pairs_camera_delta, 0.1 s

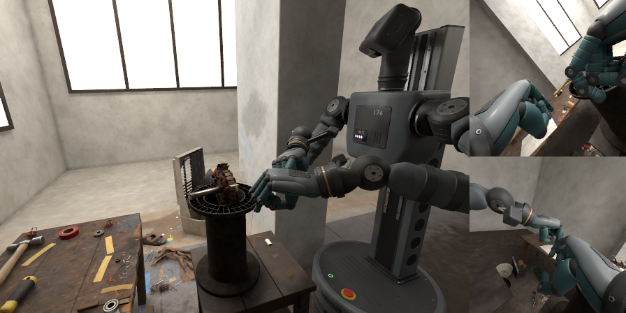R 157 87 561, 1 93 -35, -66 -26 -71, 21, tips 17 22 106, 17 72 107, 6 43 74, -10 40 66, -21 39 59. L 51 112 482, -53 76 37, 81 58 -4, 0, tips 21 -44 80, 18 -47 124, 6 -44 75, -10 -40 66, -22 -39 60. Camera 935, -3 -96 -28

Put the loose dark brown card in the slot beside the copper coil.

R: position x=+15 y=+45 z=+17 rotation rx=+1.7 ry=+4.8 rz=-3.3 grip=-1 thumb thumb_x=+0 thumb_y=+0 thumb_z=+0 index index_x=+0 index_y=+0 index_z=+0 middle middle_x=+0 middle_y=+0 middle_z=+0 ring ring_x=+0 ring_y=+0 ring_z=+0 little little_x=+0 little_y=+0 little_z=+0 | L: position x=+0 y=+0 z=+1 rotation rx=+0.1 ry=+0.0 rz=-0.1 thumb thumb_x=+1 thumb_y=+0 thumb_z=+0 index index_x=+0 index_y=+0 index_z=+0 middle middle_x=+0 middle_y=+0 middle_z=+1 ring ring_x=+0 ring_y=+0 ring_z=+0 little little_x=+0 little_y=+0 little_z=+0
